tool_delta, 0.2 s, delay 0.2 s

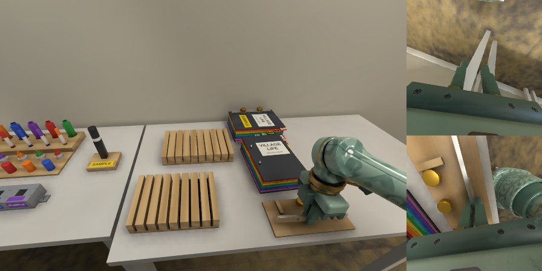R 281 462 244, 2 99 -11, 6 -11 -99, 6. L -190 675 84, 18 96 24, -97 21 -13, 28. Base. Head -12 37. Camera 1337, 0 61 80, 100 0 0

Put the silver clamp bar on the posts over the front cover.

R501513500470500496515 L500500500 B500500500
